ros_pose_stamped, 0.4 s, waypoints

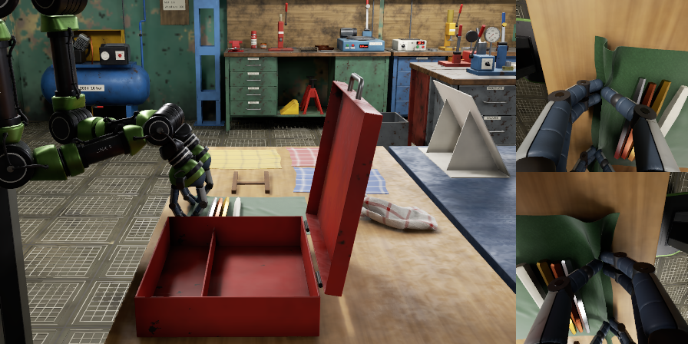R 467 -89 17, 0 0 -100, -100 1 0, 0, tips 0 -8 146, 12 7 147, -12 8 147. L 466 73 17, 0 0 -100, 100 0 0, 0, tips 0 8 145, 12 -7 147, -12 -8 147. Base. Camera 671 -1552 545, -2 96 -27, 100 2 0
right_pose: {position: {x: 0.4667, y: -0.0886, z: 0.0175}, orientation: {x: 0.705, y: -0.709, z: 0.001, w: 0.000}}
right_gripper: {position: 0.0000}
right_thumb: {thumb_x: 0.0000, thumb_y: -0.0077, thumb_z: 0.1457}
right_index: {index_x: 0.0115, index_y: 0.0069, index_z: 0.1468}
right_middle: {middle_x: -0.0115, middle_y: 0.0079, middle_z: 0.1470}
left_pose: {position: {x: 0.4662, y: 0.0734, z: 0.0172}, orientation: {x: 0.708, y: 0.707, z: 0.002, w: 0.001}}
left_gripper: {position: 0.0000}
left_thumb: {thumb_x: 0.0000, thumb_y: 0.0075, thumb_z: 0.1454}
left_index: {index_x: 0.0115, index_y: -0.0074, index_z: 0.1467}
left_middle: {middle_x: -0.0115, middle_y: -0.0084, middle_z: 0.1467}
base: {forward: 0.0000, left: 0.0000, turn_left: 0.000}

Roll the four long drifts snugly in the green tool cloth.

right_pose: {position: {x: 0.4687, y: -0.0889, z: 0.0148}, orientation: {x: 0.705, y: -0.710, z: 0.000, w: 0.001}}
right_thumb: {thumb_x: 0.0000, thumb_y: 0.0072, thumb_z: 0.1386}
right_index: {index_x: 0.0115, index_y: -0.0054, index_z: 0.1418}
right_middle: {middle_x: -0.0115, middle_y: -0.0043, middle_z: 0.1419}
left_pose: {position: {x: 0.4681, y: 0.0742, z: 0.0145}, orientation: {x: 0.707, y: 0.707, z: 0.001, w: 0.000}}
left_thumb: {thumb_x: 0.0000, thumb_y: 0.0042, thumb_z: 0.1453}
left_index: {index_x: 0.0115, index_y: -0.0052, index_z: 0.1468}
left_middle: {middle_x: -0.0115, middle_y: -0.0025, middle_z: 0.1465}
base: {forward: 0.0001, left: 0.0002, turn_left: 0.000}
